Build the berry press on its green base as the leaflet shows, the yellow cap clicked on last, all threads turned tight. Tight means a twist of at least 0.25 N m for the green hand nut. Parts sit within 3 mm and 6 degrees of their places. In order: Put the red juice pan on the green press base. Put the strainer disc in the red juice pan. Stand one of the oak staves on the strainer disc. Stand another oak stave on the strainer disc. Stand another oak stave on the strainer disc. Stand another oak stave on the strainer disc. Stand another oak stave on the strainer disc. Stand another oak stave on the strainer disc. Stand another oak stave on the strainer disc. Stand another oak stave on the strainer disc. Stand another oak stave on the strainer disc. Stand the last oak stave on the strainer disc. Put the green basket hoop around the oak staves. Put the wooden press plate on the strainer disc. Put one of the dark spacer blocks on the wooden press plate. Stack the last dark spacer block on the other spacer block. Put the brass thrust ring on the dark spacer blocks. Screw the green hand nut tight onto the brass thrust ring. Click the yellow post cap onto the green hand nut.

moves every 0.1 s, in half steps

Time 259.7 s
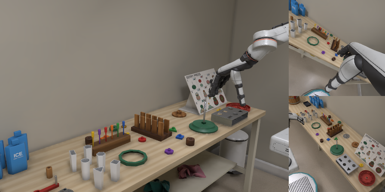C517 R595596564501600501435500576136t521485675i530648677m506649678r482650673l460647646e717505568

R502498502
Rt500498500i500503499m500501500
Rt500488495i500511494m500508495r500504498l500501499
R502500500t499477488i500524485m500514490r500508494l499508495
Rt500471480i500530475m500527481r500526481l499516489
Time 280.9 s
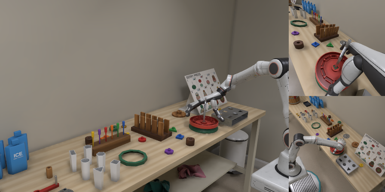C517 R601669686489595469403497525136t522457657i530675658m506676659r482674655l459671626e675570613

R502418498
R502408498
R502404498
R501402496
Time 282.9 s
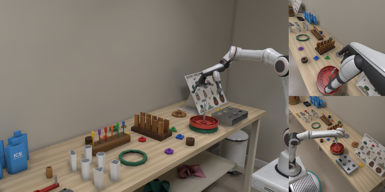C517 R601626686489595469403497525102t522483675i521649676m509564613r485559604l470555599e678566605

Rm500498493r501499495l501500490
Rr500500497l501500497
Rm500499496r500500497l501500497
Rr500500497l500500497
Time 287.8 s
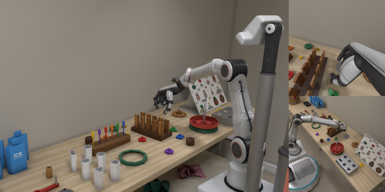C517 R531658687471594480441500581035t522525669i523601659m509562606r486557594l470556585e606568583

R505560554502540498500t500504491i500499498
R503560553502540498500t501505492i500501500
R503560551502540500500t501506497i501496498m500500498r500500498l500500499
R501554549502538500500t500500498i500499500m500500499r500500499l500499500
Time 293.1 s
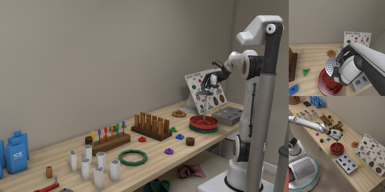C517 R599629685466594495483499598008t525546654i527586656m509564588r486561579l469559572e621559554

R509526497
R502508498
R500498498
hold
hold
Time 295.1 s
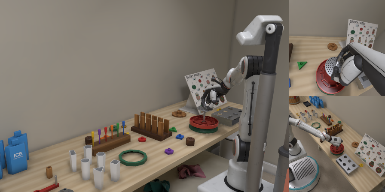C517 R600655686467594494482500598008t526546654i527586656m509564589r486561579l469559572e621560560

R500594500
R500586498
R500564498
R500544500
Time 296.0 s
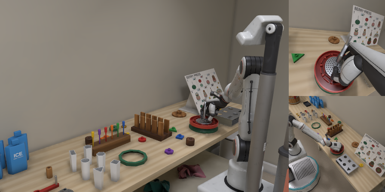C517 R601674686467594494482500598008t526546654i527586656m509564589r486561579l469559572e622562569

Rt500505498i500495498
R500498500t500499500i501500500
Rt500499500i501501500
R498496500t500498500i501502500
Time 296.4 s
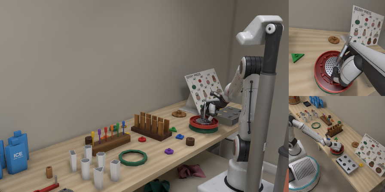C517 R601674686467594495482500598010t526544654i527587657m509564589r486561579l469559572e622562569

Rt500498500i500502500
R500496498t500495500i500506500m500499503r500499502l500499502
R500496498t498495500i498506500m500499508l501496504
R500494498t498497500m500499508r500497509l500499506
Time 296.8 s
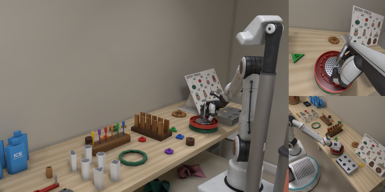C517 R600673686467594494482500598016t526540654i527592657m509563590r486560580l469559573e622562569

Ri498501500m500500509r500498506l502497506
R500492500m500500508l501499507
R500480500i499500500m500499507r500500503l501499506
R500460498
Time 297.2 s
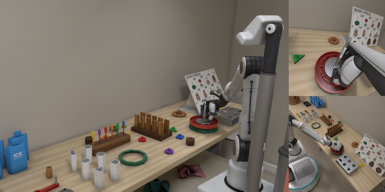C517 R600671686467594494482500598018t524538654i525594657m509562603r486558588l470555582e622562568

R500438498m500500502r500500503
R500420498r500500503l500500501
R500408498r500500503
R498404498r500500503
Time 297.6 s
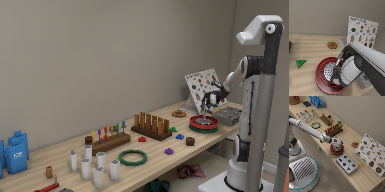C517 R601658686467594495483499598018t524538654i524594657m509562605r486558591l469555584e621560561

R498402498
R498404498
R500408500
R500418500
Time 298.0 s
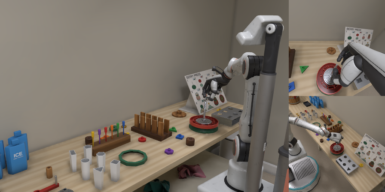C517 R600635686467594495483499599018t524538654i524594657m509562605r486558594l469555584e621559555

R500438498
R500458498
R500478500
hold
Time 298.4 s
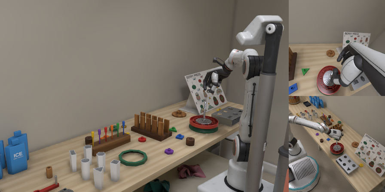C517 R601625686467594495483499598018t524538654i524594657m509562605r486558594l469555584e621559554

hold
hold
hold
Rt500499502i500502503m500500501
Rt500492511i499513514m499501516
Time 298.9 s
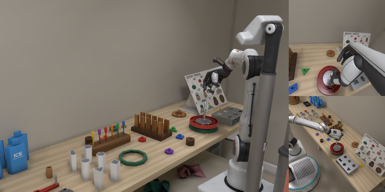C517 R600625686467594495482500598019t524538655i524595657m509562605r486558594l469555584e621559555

Rt499474521i502532521m498513545
Rt499457519i507545516m498553565
Rt500462510i506534506m501582552
Rt498475500i507514499m502570523
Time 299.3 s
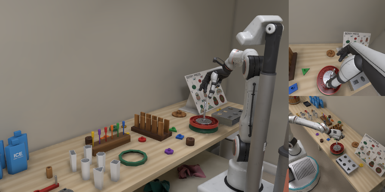C517 R600625686467594495482500598109t523496678i529642679m507612675r486558594l469555584e621559555

Rt498489498i504507498m502532502
Rt498494498i503505499m501511499
hold
hold
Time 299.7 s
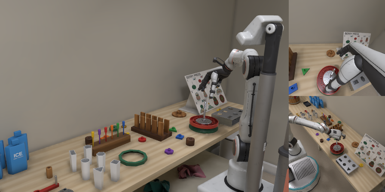C517 R600625686467594495482500598136t521485675i533647678m509649678r486558594l469555584e621559555

hold
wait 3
R489502496502492500500t500510501i500495500m500495500
R475506493506484499500t500516501i500490500m500489500
R459510491509476497500t500516501i501490500m500488500
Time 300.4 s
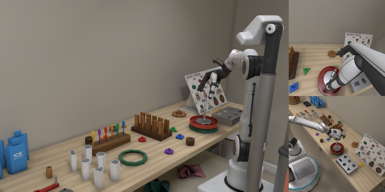C517 R599625686467594494479499598132t522491676i533642679m509646678r486558594l469555584e621559555

R449512489511468498500t500513500m500488500
R445514488511466498500t500513500i500493499m500488500
R443516488513464498500t500514500i500490499m500488500
R443514488513464496500t500514500i500489500m500488500
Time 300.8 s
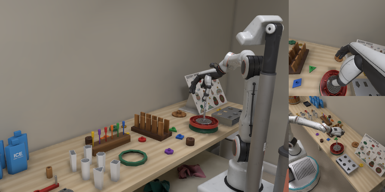C517 R587629683472596495453491588095t522512676i533628678m509627678r486558594l469555584e620560557

R443514488511464498500t500511500i500488500m500488500
R443514488511464498500t500510500i500487500m500488500
R443516490513464498500t500508500i500488500m500488500
R443514488513464498500t500508500i500488500m500488500
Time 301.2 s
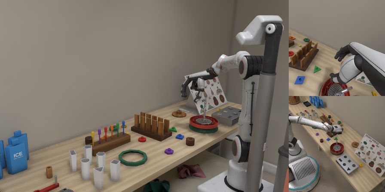C517 R576632681476597496433486573069t521524676i534614678m509614678r486558594l469555584e619560561

R443514488511464498500t500508500i500488500m500488500
R444516486511464498500t500508500i500488500m500488500
R445514488511464498500t500509500i500488500m500488500
R445514488510464500500t500509500i500495500m500495500
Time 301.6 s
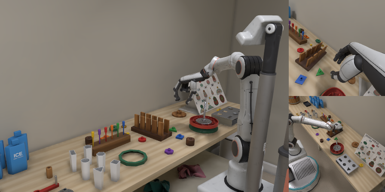C517 R562636678480598498414483547040t521535677i534597678m509596678r486558594l469555584e617561567

R444514486510464500500t500502500i500495500m500496500
R444514486513464498500t500503500i500497500m500498500
R446514486513464498500t500502499l501500500
R444516486511464498500t501511497i499495498m500494498r500500497l501501497
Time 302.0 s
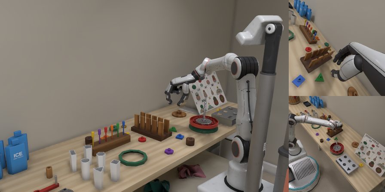C517 R550639676482598502404482520030t522540676i534592678m509592678r486558594l470555584e614563573

R445516488511464498500t500501500i500499500m500499500r500499500l501500500
R445514488511464498500t500506499i500497499m500497499r500500498l500500499
R446514486511464498500t500510498i500495499m500496499r500500496l500500497
R446514486511464498500t499497501i500502501m500502501r500500501l500500501
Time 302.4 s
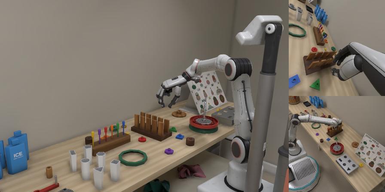C517 R538643673483598505402484492018t522549675i533588677m509588677r486557591l470556582e610567580

R446514486513464498500
R446514486511464498500
R446514486511464498500i500501500
R446514486511464498500
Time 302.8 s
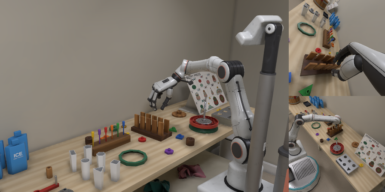C517 R526647671484598509408488463028t521542676i533592678m509591678r486557593l470556584e603571587

R446514486513466498500
R444514486513464498500
R446514486511464498500
R448514486511466498500
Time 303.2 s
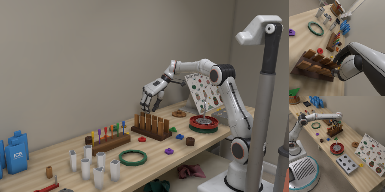C517 R513650668483598513421494439028t521542676i533592678m509591678r486557593l470556584e595577593

R453514488511468498500
R463510489509474497500
R475506493504484499500
R489500496502492500500
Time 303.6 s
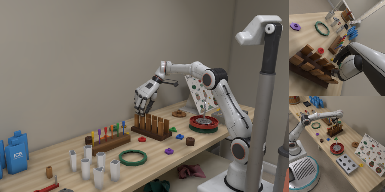C517 R505653666482597516434500425028t521542676i533592678m509591678r486557593l470556584e588582596

hold
hold
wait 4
R502498500
hold
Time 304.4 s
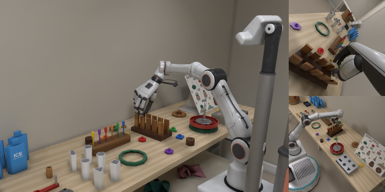C517 R504653666482597516435500424028t521542676i533592678m509591678r486557593l470556584e588582596

hold
R502498498
hold
R502500498t501503500i500497500m500497500
R497516491t501505500i500495500m500495500
R493532484i500495500m500494500
R494538489t500504500i500495500m500494500
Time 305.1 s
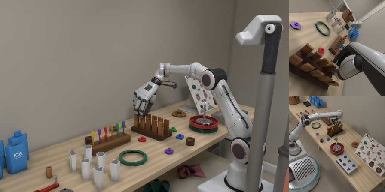C517 R504656665482597515435500424019t522546676i533587678m509587678r486557593l470556584e588582596

R499530496t500504500i500495500m500494500
R502518498i500495500m500494500
R502506498t500504500i500494500m500494500
Rt500504500i500494500m500494500
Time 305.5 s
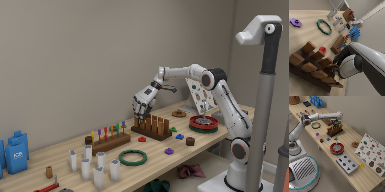C517 R503661664482597516435500424009t522550676i534581678m509579678r486557593l470556584e588582596

Rt500504500i500494500m500494500
Rt500501500i500498500m500498499
Rt501509497i499496498m500496497r499500499l500500499
Rt501518493i498493496m499493495r500500496l501500496
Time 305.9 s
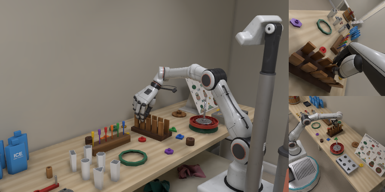C517 R503661664482597516435500424006t522550677i534577679m509577678r486557593l470556584e588582596

Rt502524491i498490495m499489494
R502496498t502522492r500500496l501501496
R502476498r500500496l501501496
R502452498r500500496
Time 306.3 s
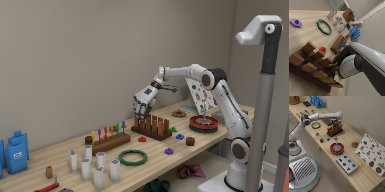C517 R503660664482597516435500424003t522552676i534577677m509577678r486557588l470556579e588582596

R502424498r500501496l500501497
R502406498r499501496l500501497
R510398500500502500500
R524404504500506500500r499501497l500501497
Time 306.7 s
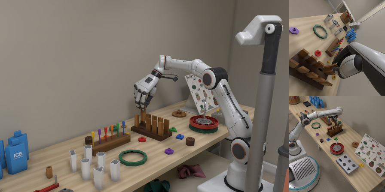C517 R504641664481597516435500424003t522552676i534577677m509577678r486557583l470558575e589580594

R557432510500512500500
R586464518498520500500r500502498l500501498
R600496518498524502500
R604512521500524502500r500502498
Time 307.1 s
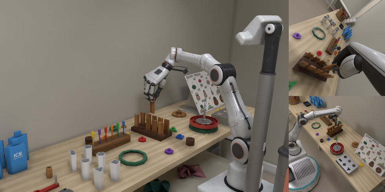C517 R520632668483597518425499434003t522552676i534577677m509577678r486559581l469559573e598574589

R606518521500524500500
R606516521498524500500
R604516519498524500500
R604516519500524500500
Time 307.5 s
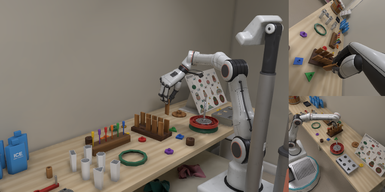C517 R543636673485597520414497448003t522552676i534577677m509577678r486560580l469559572e608568582

R604516519500524500500
R604516521500524500500
R604516521500524498500
R602516518500522498500
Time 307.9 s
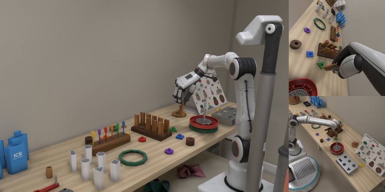C517 R563639677487597522407496463003t522552676i534577677m509577678r486560580l469559572e616565578

R600516518498522500500
R588518518498520500500
R561524513500514498500
R528528505500508498500
